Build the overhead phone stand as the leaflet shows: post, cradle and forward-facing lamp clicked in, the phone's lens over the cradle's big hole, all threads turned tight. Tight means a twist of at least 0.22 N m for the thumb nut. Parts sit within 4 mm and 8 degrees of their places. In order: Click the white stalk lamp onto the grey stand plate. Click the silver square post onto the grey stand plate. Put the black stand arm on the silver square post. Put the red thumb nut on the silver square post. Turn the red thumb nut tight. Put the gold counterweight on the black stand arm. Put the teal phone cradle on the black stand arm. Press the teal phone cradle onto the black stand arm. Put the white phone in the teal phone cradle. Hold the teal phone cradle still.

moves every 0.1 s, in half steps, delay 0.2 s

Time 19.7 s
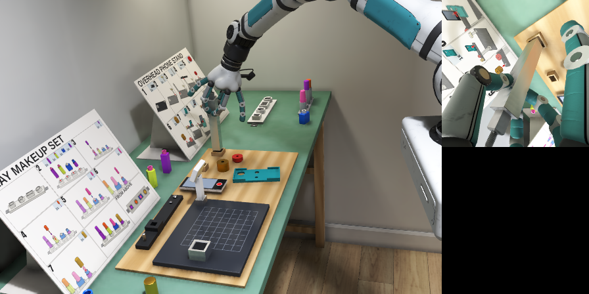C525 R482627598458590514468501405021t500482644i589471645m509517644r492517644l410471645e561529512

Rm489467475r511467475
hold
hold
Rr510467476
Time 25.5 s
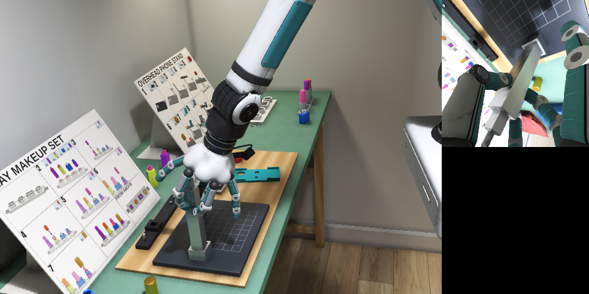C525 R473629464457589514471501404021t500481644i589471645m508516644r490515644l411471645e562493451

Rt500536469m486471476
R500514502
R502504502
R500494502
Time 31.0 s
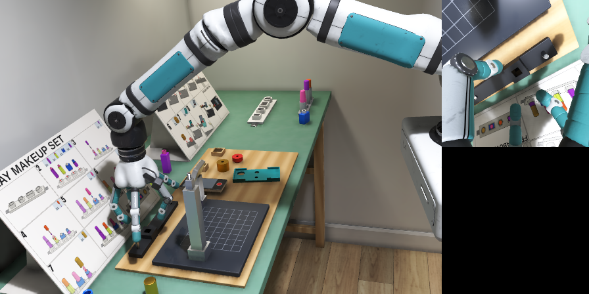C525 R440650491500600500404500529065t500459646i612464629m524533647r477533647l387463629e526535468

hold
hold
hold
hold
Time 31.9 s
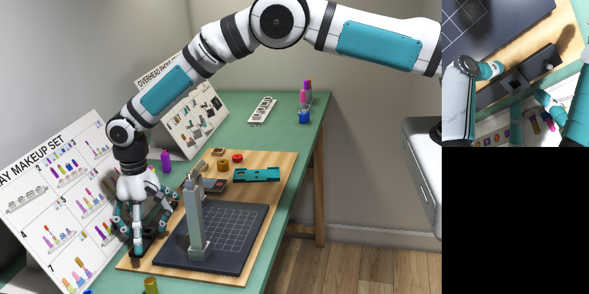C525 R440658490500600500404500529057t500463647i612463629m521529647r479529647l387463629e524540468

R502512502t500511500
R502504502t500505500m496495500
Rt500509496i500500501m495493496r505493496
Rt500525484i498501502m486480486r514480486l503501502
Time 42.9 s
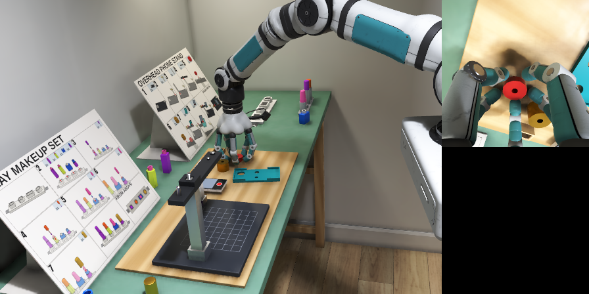C525 R497662582500600500430500429039t500473647i526492647m515522647r483523647l471491646e551546514

Rt500503500i494502500m496495500r503496500l505502500
Rt500500499i499500499m499499499r500500499l505502500
Rt500503499i495501498m497496498r503496498l502501499
Rt500508497i490503495m494491495r506492496l507502496
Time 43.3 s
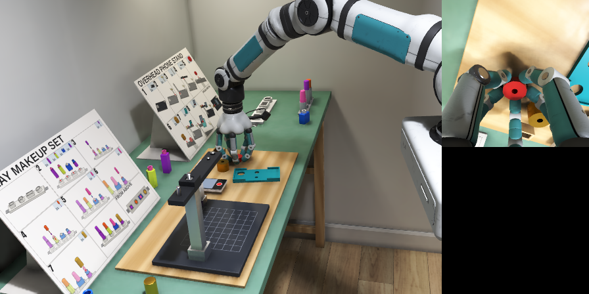C525 R497662582500600500430500429031t500477647i521494648m513518648r486520648l476492647e551546514

Rt500511496i486505493m491487493r509489494l511504494
Rt500508496i488504494m493490494r507491495l509503495
R500494498
R500490498i489504495
R502484500l509502496
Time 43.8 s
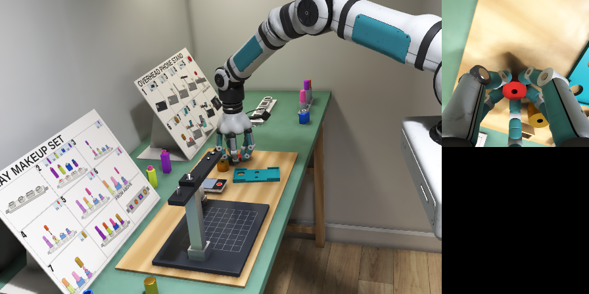C525 R497662582500600500430500429029t500478647i519494647m513517647r486519647l477493646e551546514

R502476498
R502470498
R502468498
R502474498
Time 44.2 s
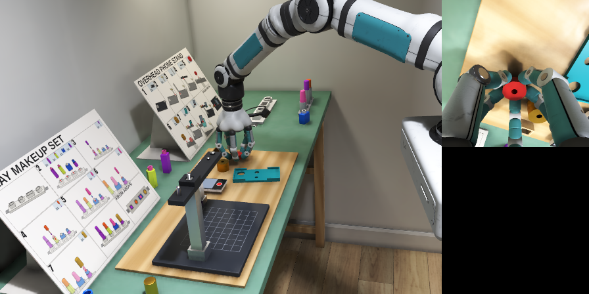C525 R497660583500600500430500429029t500478647i519494647m513517647r486519647l477493646e552545514

hold
hold
hold
hold
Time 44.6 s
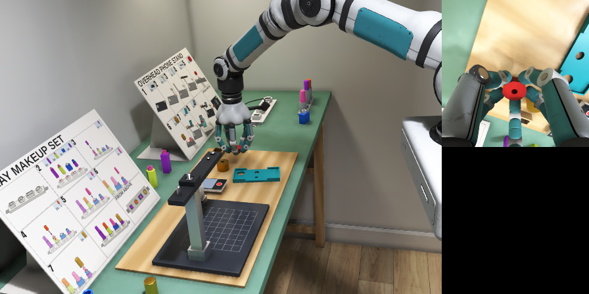C525 R497655582500600500430500429029t500478647i519494647m513517647r486519647l477493646e552542513

R497482482500492500500
R495464464500484500500
R490444440500474500500
R486432420500462500500
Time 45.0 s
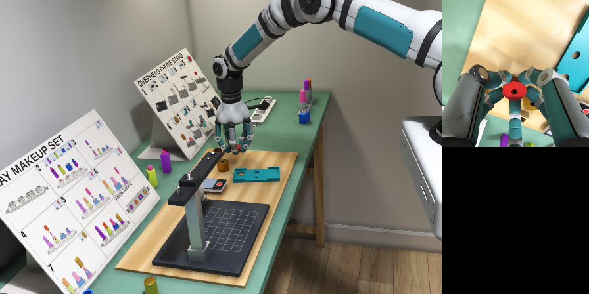C525 R496653580500600500433500426029t500478647i519494647m512517647r486519647l477493646e552540512

R481422405500454500500i489504494m492490494r508491495l510502496
R479420395500450500500t500509496i487505493m491489493r509490494l511503495
R479422389500448498500t500510495i486505492m491488492r510489493l513503494
R479426387498446498500i485505492r510488492
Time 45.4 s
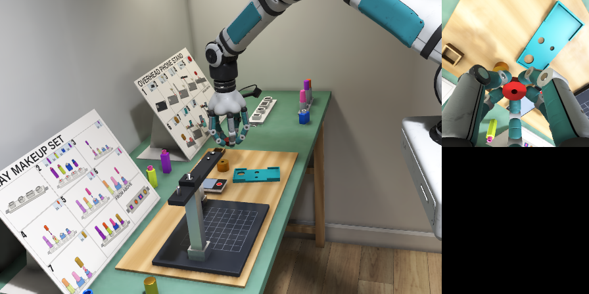C525 R493640565500600500453500412029t500478647i519494647m512517647r486519647l477492646e553523502

R478430383498444500500
R478432383498444500500t500510495i486505492
R476436381498442498500
R476438379498442498500
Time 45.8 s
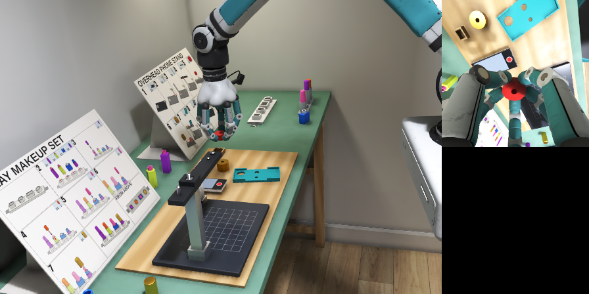C525 R488622537500600501498501400028t500478647i519494647m512517647r486518647l477492646e556507486

R476442379498442500500
R476444379500442500500
R474446377500440500500
R476450377498440500500t500509496i488505494m492490494r509491494l511503495
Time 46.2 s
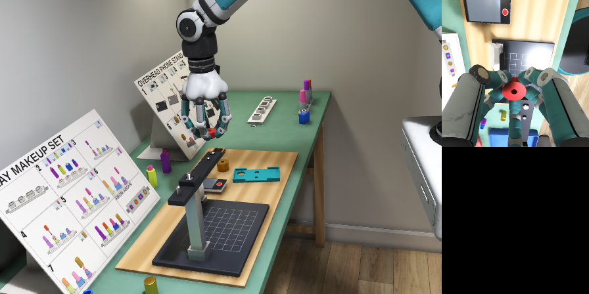C525 R483611514500600501536500407028t500478647i519494647m512517647r486518647l477492646e561497471

R476460375498440498500t500510496i487505493m491489493r510489493l513504494
R476470375498440498500t500510495i486505492
R476492385498444500500m491488492
R481514403498452500500m491488493r511489493
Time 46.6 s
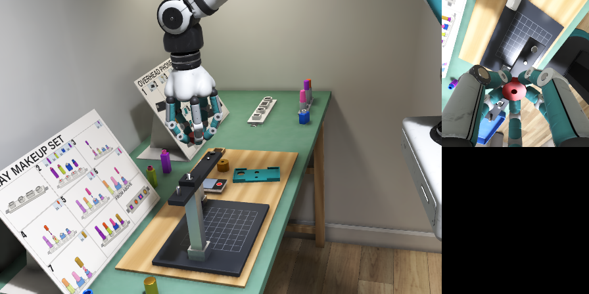C525 R477600483501600501578500437028t500478647i519494647m512517647r486518647l477492646e564493459

R488532440498470500500
R495536476498488500500
R502522496t500509496i488504494m492489494r509490494l512503495
R504506502t500507497i490504495m493491495r508492495l509502496
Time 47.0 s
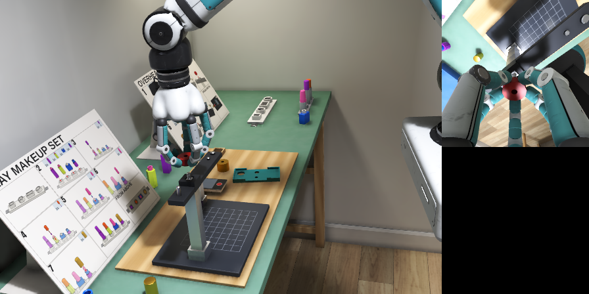C525 R473604465501600501593500463028t500478646i519494647m512517647r486519647l477493646e562493453

hold
hold
hold
hold
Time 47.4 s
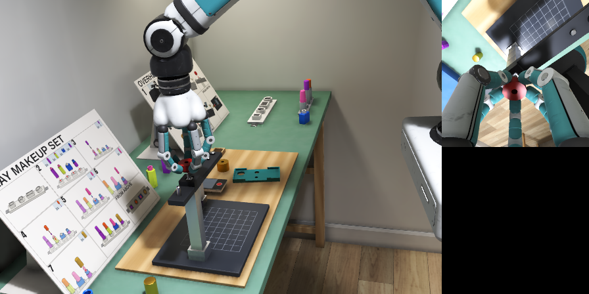C525 R473606464501600501593499463029t500478647i519494647m512517647r486519647l477493646e561494453

R502498504
R502500506
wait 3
R504500500
R506504500
R504508500
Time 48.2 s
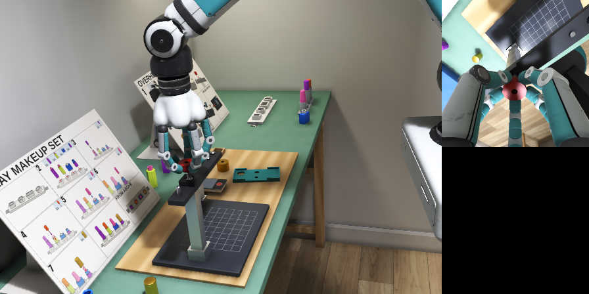C525 R473606465501600501593499463029t500478647i519494647m512517647r486519647l477493646e561494453

R502510502
R502510502
R502508502
R502508502
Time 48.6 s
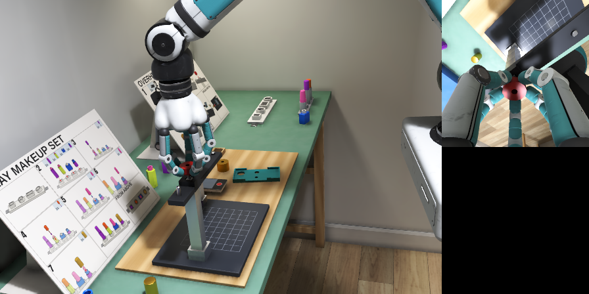C525 R473608465501600501593499463029t500478647i519494647m512517647r486519647l477493646e560494453

R502506502500506502500
R504502502500542502500
R504500502498582500500t500508496i489504494m492490494r508490494l511502495
R504500500498600500500m492491494r508491494
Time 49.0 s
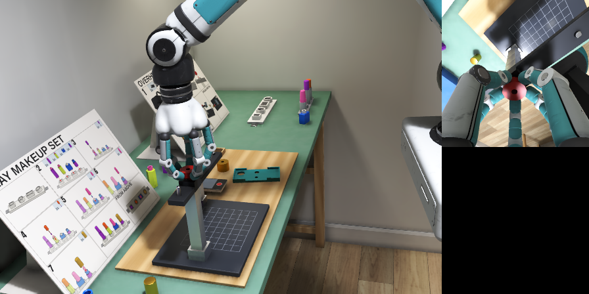C525 R473610465500600501592500461029t500478647i519494647m513517647r486519647l477493646e559495453

R504500500500602500500i488505494m491490493r509490494l512502494
R504500500500602500500t500510496i486506493m490488493r510489493l513502494
R504500500500602500500i486506492m490488492r510488492l514503493
R504500500500602500500
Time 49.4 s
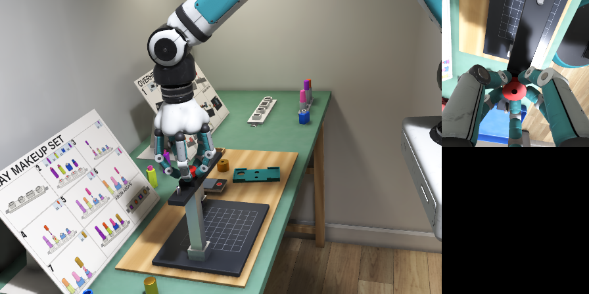C525 R473610465500600500547500412028t500478647i519494647m513517647r486519647l477493646e560494453

R504500500498604500500r510488493
R504500500498604500500
R504500500500602500500
R502500500500602500500
